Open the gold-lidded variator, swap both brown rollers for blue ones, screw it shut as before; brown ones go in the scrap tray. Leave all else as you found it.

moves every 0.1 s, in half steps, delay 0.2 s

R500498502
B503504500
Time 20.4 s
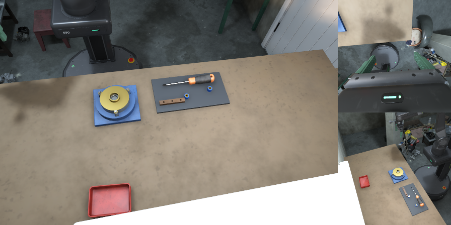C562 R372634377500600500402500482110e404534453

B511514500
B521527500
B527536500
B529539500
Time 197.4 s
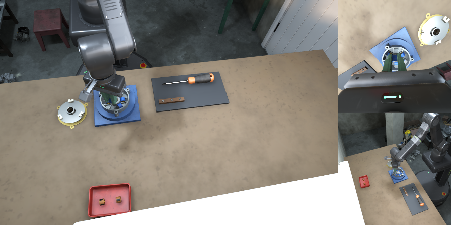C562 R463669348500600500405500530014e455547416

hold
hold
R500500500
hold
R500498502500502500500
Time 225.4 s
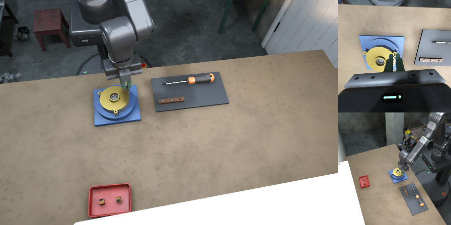C562 R475669364500600500596500529008e459543426

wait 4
R498502502
R500506502
R500508500500498500500
R500510500
R498510500
R498510502
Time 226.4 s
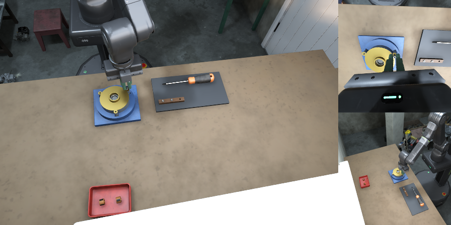C562 R476671364500600500595500530008e460544425

R498508502
hold
hold
hold
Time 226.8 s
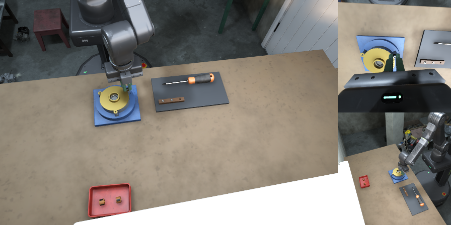C562 R476673364500600500595500530008e460545424

R498500500500550500500
R498500500500600500500
R498500500500620500500
R498500500500620500500
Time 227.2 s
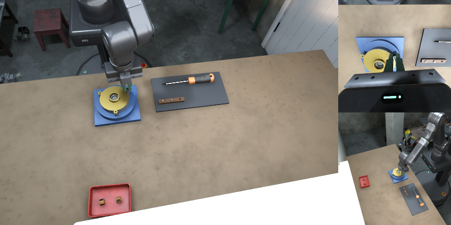C562 R476673364500600500599500516008e460545423

R498500500500620500500
R498500500500620500500
R498500500500622500500
R498500500500622500500
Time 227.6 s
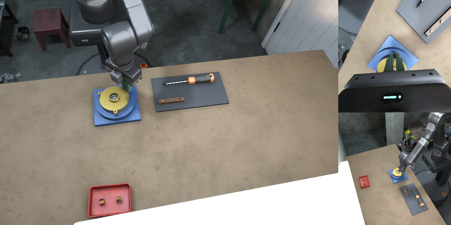C562 R476673364500600500567500426008e460545423

R498500500500620500500
R498500500500620502500
R498500502500620500500
R498500502500620500500
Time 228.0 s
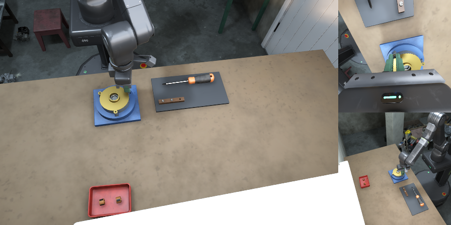C562 R476673364501600500494500400008e460545423

R498500502500622500500
R498500500500622500500
R498500500500620500500
R498500500500620500500
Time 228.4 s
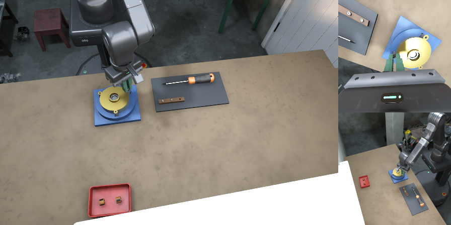C562 R476673364500600500418500442008e460545423

R498500500500620500500
R498500500500620498500
R498500500500622498500
R498500502500622500500
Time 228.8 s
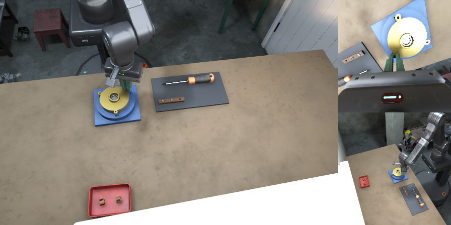C562 R476673364500600500408500538008e460545423

R500500502500620500500
R500500502500620500500
R498500500500620500500
R498500500500620500500
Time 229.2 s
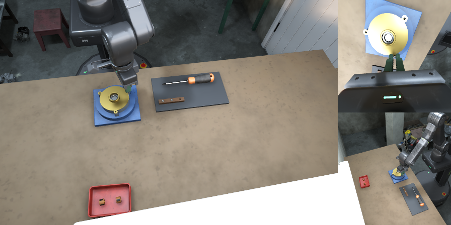C562 R476673364500600500472500596008e460545423

R498500500500622500500
R498500500500614500510
R498500500500570500508
R498500500498526500500
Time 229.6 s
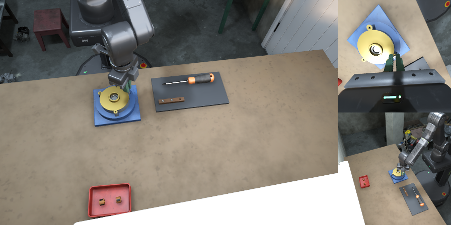C562 R476673364500600500549500587008e460545423

hold
R500498502500500500500
hold
hold
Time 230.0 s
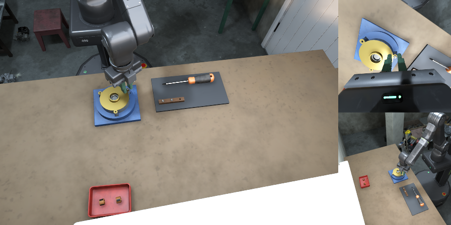C562 R475673364500600500574500567016e460545423

hold
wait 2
R498498502500450500500
R498498502500400500500
R498498502500380500500
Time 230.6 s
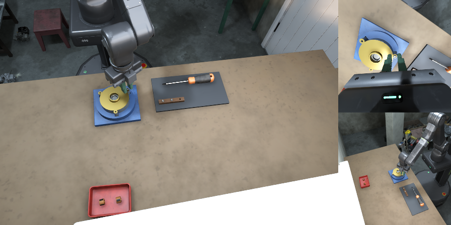C562 R476673364500600500571500571016e460545423

R500498502500380500500
R500498502500380500500
R498500502500378500500
R498500502500378500500
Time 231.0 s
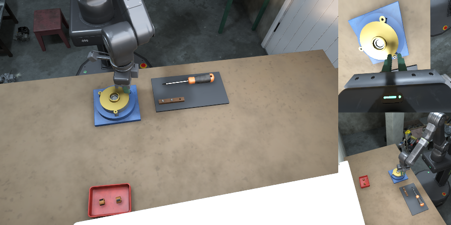C562 R476673364500600500491500600016e460545423

R498498500500380500500
R498498500500380500500
R498498502500380500500
R498498502500380500500
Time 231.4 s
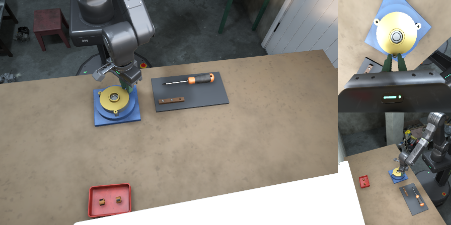C562 R476673364500600500416500555016e460545423

R500498502500380500500
R500498500500378500500
R498500502500378500500
R498500502500380500500
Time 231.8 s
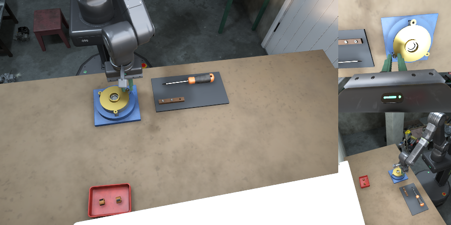C562 R476673364500600500405500469016e460545423

R498498502500380500500
R498498500500380500500
R498498502500380500500
R498498502500378500500
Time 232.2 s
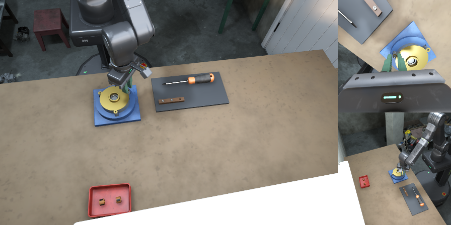C562 R476673364500600500465500406016e460545423

R500498502500378500500
R500498500500380500500
R498500502500380500500
R498500502500380500500
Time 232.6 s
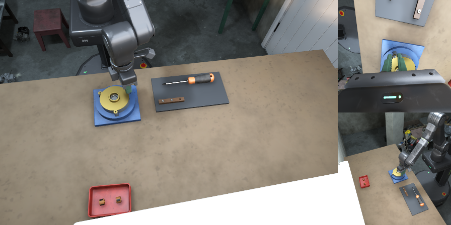C562 R476673364500600500552500415016e460545423

R498498502500380498500
R498498500500378498500
R498498502500386500485
R500498502498430500500
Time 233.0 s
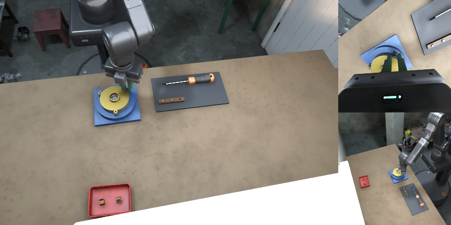C562 R476673364500600500599500487016e460545423

R500498502500474500500
R498498502500496500500
hold
hold
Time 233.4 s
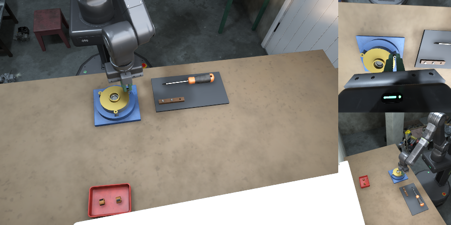C562 R476673364500600500595500530008e460545423

R498500500500508500500
R498500500500550500500
R498500500500596500500
R498500500500616500500
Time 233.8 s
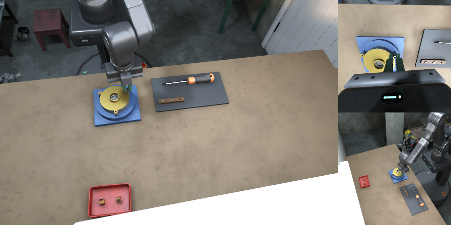C562 R476673364500600500597500524008e460545423

R498500500500620500500
R498500500498620500500
R498500500498620500500
R498500502500620500500
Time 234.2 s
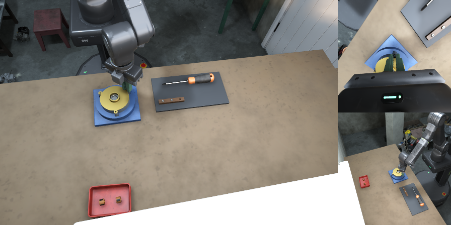C562 R476673364500600500575500433008e460545423

R498500502500622500500
R498500502500622500500
R498500502500620500500
R498500502500620500500
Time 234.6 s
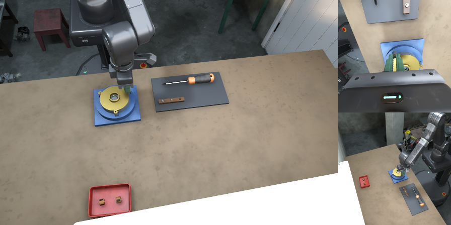C562 R476673364500600500505500400008e460545423

R498500502500620500500
R498498502500620500500
R498500502500622500500
R498500500500622500500
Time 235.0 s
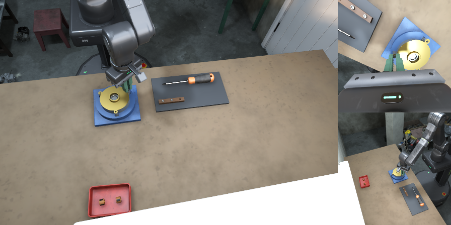C562 R476673364500600500426500433008e460545423

R498498500500620498500
R498500500500620498500
R498500502500620500500
R498500502500622500500
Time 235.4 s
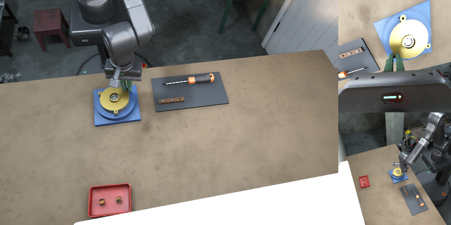C562 R476673364500600500404500528008e460545423

R498498502500622500500
R498498502500620500500
R498500500500620500500
R500500500500620500500
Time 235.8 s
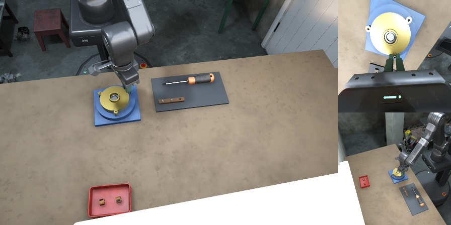C562 R476673364500600500452500588008e460545423

R500500500500620500500
R498500500500622500500
R498500502500614500510
R498498502500570500508
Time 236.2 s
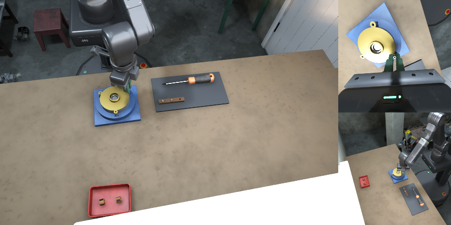C562 R476673364500600500549500587008e460545423

R498498502498526500500
hold
hold
hold
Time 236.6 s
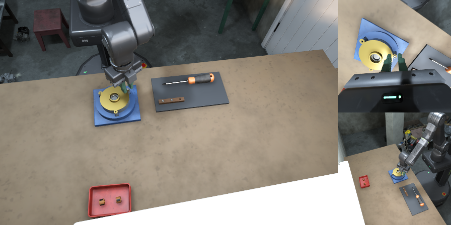C562 R476673364500600500574500567016e460545423

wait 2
R498500500500450500500
R498500500500400500500
R498498500500380500500
R500498502500380500500
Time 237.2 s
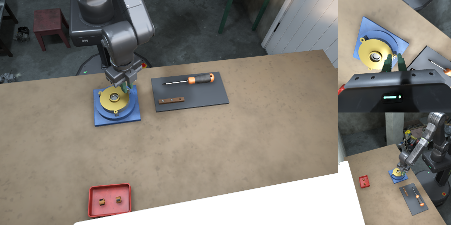C562 R476673364500600500563500577016e460545423

R500498502500380500500
R498500502500378500500
R498498502500378500500
R498498502500380500500
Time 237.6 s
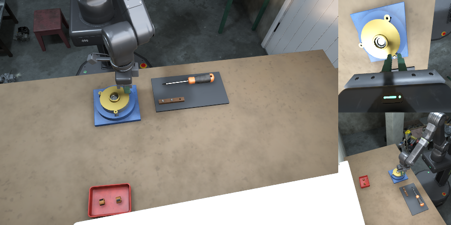C562 R476673364500600500480500598016e460545423

R498498500500380500500
R498500500500380500500
R500500502500380500500
R500498502500378500500
